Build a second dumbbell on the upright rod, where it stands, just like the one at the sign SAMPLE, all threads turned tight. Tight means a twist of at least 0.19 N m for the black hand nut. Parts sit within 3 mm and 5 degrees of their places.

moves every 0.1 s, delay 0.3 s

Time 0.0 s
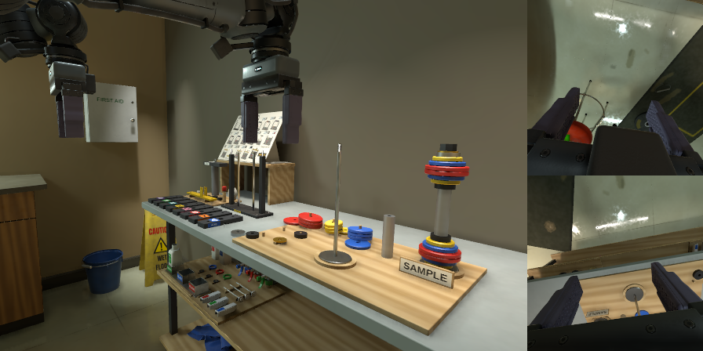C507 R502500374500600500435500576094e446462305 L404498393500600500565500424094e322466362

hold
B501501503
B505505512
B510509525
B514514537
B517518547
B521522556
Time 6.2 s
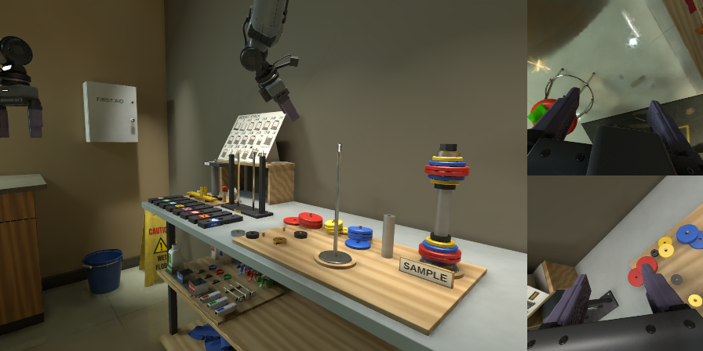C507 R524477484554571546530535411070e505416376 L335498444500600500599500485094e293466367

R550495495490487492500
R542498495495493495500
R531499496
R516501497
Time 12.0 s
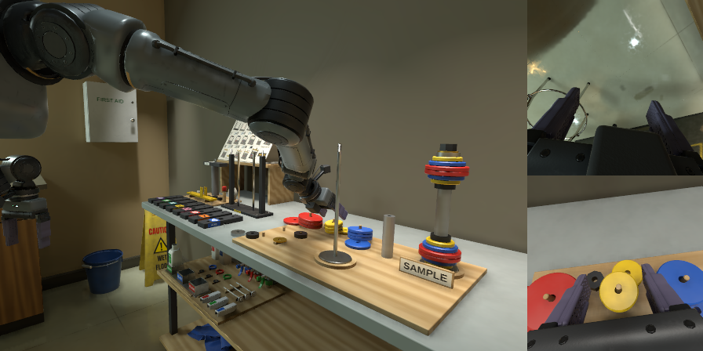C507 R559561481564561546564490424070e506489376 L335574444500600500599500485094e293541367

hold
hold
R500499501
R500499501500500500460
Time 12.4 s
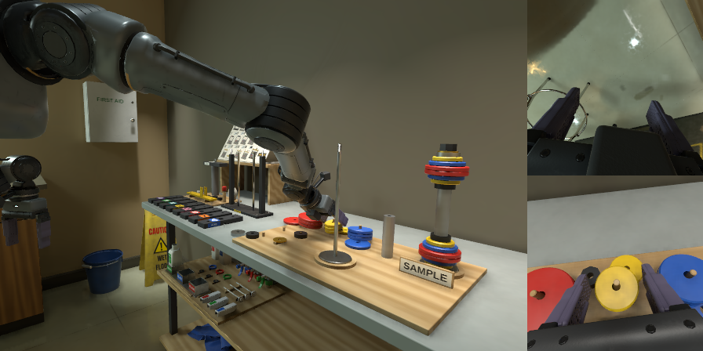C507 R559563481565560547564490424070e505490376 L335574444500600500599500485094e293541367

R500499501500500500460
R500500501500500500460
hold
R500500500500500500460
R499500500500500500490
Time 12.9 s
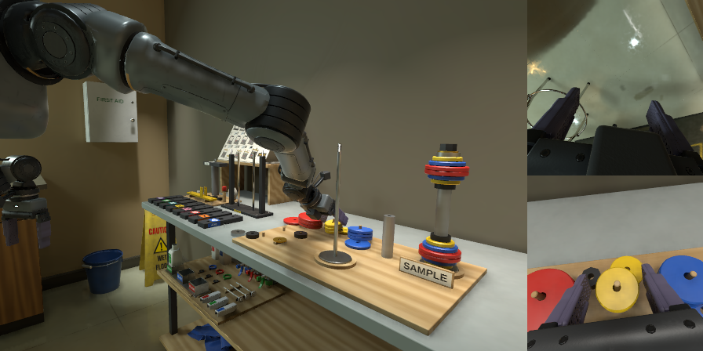C507 R559563481565560547564490424070e505490377 L335574444500600500599500485094e293541367

R499500500500500500490
R499500500500500501490
L500500500
hold
hold
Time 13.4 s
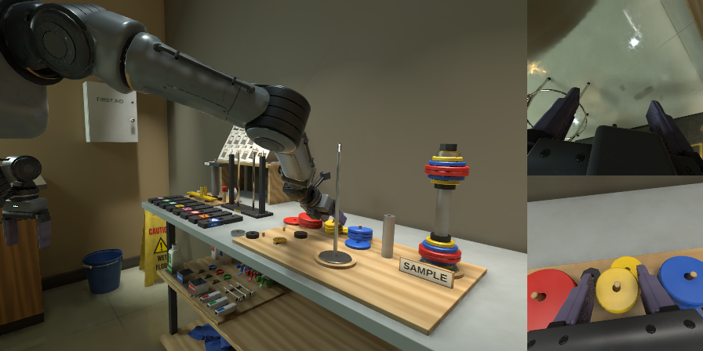C507 R559563481565560546564489424057e505490377 L335574444500600500599500485094e293541367

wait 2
R499489500
R499477500
R499466499
R500459496
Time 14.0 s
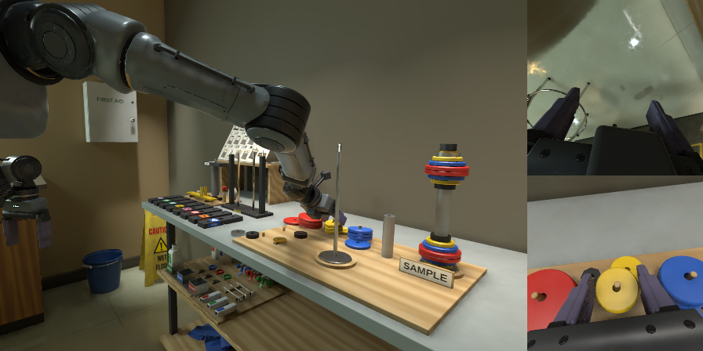C507 R559563481565561546564490424057e505490377 L335574444500600500599500485094e293541367

R500455491500500501500
R499453485500500502500
R497454478500500503500
R497456474500500503500
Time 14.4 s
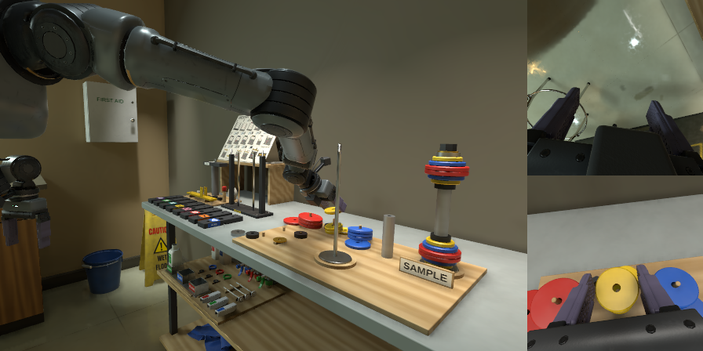C507 R558550480564561547564490424057e508482373 L335574444500600500599500485094e293541367

R497458472499500503500
R496459471499500504500
R495459470500500504500
R495460470500500504500
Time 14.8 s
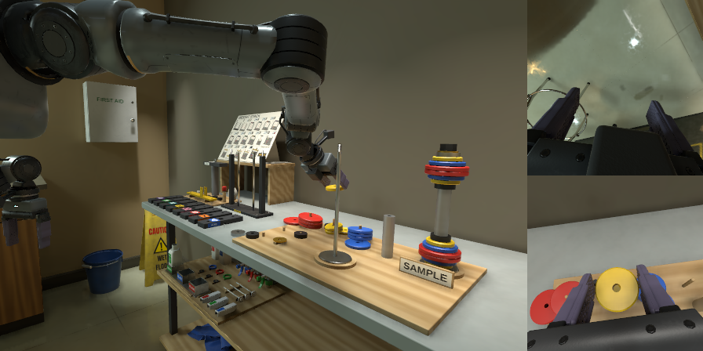C507 R557530471562563547565493424057e511463365 L335574444500600500599500485094e293541367

R495462468500500504500
R495462467500500504500
R494464465499500503500e479466470
R493467462499501503500
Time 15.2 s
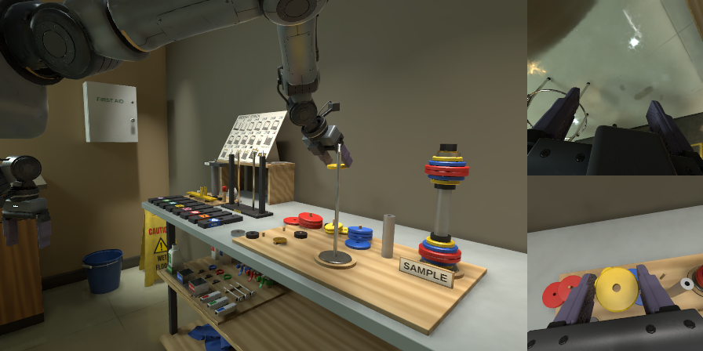C507 R555513458558567547565496424057e507440355 L335574444500600500599500485094e293541367

R492478458500501503500
R491489456500500502500
R492497462
R495502473
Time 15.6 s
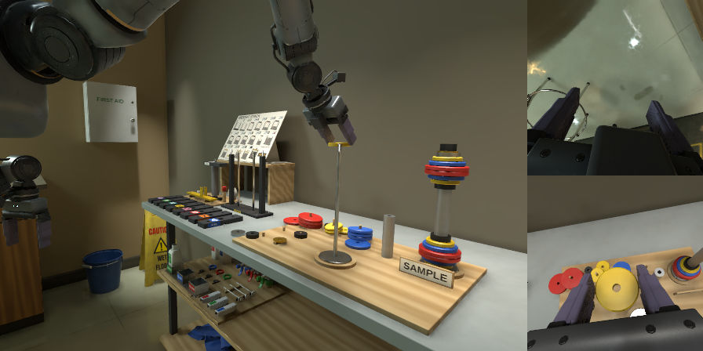C507 R551496441555570546565499424057e495421338 L335574444500600500599500485094e293541367

R498502486
hold
hold
R501500500
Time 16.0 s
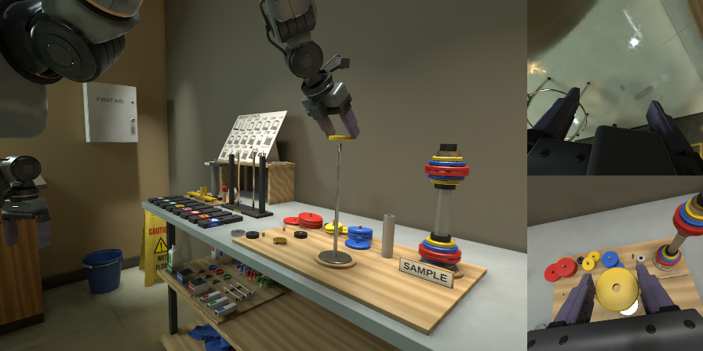C507 R548495427554571546565500424057e488418329 L335574444500600500599500485094e293541367

hold
R499501500
R498502501500500501500
R499505501
R500508501
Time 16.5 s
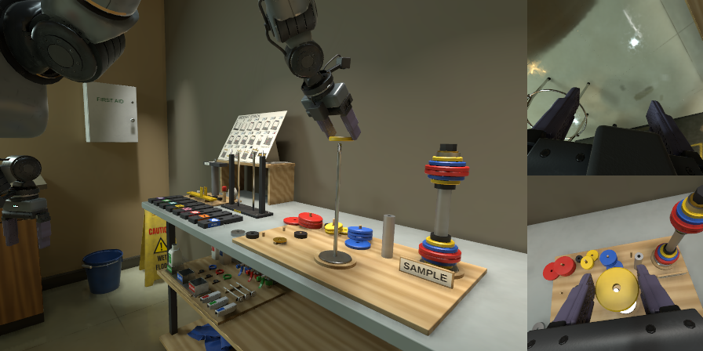C507 R548495426554571546565500424057e487417328 L335574444500600500599500485094e293541367

R500516500
R500525500
R500536500
R500543500
